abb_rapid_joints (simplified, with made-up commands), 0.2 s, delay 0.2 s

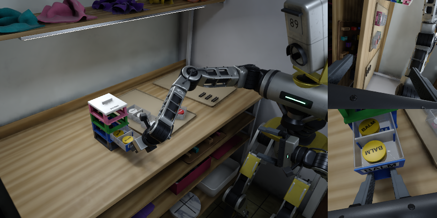R joints 99 31 -121 62 -108 91 120, 569 -404 73, 0 -67 -74, -100 -1 1, 31. L joints 3 20 -21 139 -99 69 -128, 265 -27 146, 0 -99 -17, 0 -17 99, 110. Torso joints 331. Base. Camera 1029 223 738, -59 -61 -53, -72 70 1
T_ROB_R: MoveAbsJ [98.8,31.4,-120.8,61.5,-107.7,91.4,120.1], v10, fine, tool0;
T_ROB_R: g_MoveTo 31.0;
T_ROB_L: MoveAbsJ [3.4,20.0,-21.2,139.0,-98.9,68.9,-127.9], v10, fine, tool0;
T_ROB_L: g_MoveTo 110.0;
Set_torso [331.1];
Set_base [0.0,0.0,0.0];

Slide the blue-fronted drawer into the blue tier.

T_ROB_R: MoveAbsJ [98.9,33.0,-121.1,61.3,-108.4,90.2,118.3], v80, fine, tool0;
T_ROB_R: g_MoveTo 0.2;
Set_base [0.2,0.0,0.0];
